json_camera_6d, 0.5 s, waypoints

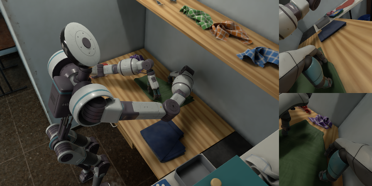R 289 -72 1975, -3 70 71, -45 -65 62, 65, tips 21 15 153, 30 100 155, 5 101 154. L 108 7 1899, -2 70 72, -53 -62 58, 65, tips 21 -16 153, 30 -101 154, 5 -101 154. Base. Camera 2212, 2 -70 -71
{"right": {"position": [0.289, -0.072, 1.975], "rotation": [-0.894, 0.303, -0.330, -0.447, -0.646, 0.618], "gripper": 0.065, "thumb": [0.021, 0.015, 0.153], "index": [0.030, 0.100, 0.155], "middle": [0.005, 0.101, 0.154]}, "left": {"position": [0.108, 0.007, 1.899], "rotation": [-0.848, 0.372, -0.378, -0.530, -0.615, 0.584], "gripper": 0.065, "thumb": [0.021, -0.016, 0.153], "index": [0.030, -0.101, 0.154], "middle": [0.005, -0.101, 0.154]}, "base": [0.000, 0.000, 0.000]}

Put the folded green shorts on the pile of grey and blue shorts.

{"right": {"position": [0.287, -0.060, 1.987], "rotation": [-0.887, 0.310, -0.343, -0.461, -0.636, 0.618], "gripper": 0.065, "thumb": [0.021, 0.015, 0.153], "index": [0.030, 0.100, 0.155], "middle": [0.005, 0.101, 0.154]}, "left": {"position": [0.108, 0.016, 1.907], "rotation": [-0.848, 0.371, -0.378, -0.530, -0.615, 0.584], "gripper": 0.065, "thumb": [0.021, -0.015, 0.153], "index": [0.030, -0.100, 0.154], "middle": [0.005, -0.101, 0.154]}, "base": [0.000, 0.000, 0.000]}
